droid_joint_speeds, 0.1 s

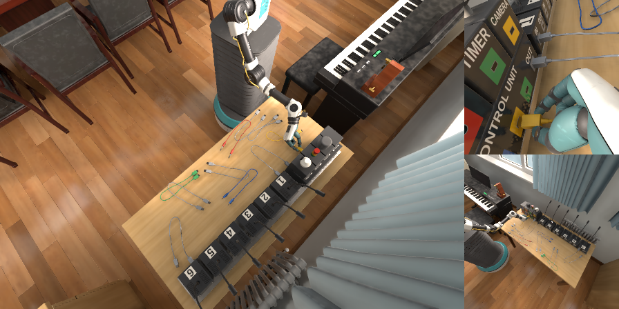R joints 29 8 61 -46 -57 145, 631 -426 47, 81 -17 -56, -29 -95 -13, 3, tips 9 33 124, 16 59 126, 7 45 63, -10 43 56, -22 42 51. Torso joints 325. Base. Camera 603 -1019 1199, -20 28 -94, 81 58 0

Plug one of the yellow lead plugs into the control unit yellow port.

[0.00, 0.00, 0.00, 0.00, 0.00, 0.00, 1.00, 0.000, 0.000, 0.000, 0.000, 0.000, 0.000, 0.000, 0.000, 0.000, 0.000, 0.000, 0.000, 0.000, 0.000, 0.000, 0.000, 0.000, 0.000, 0.00]
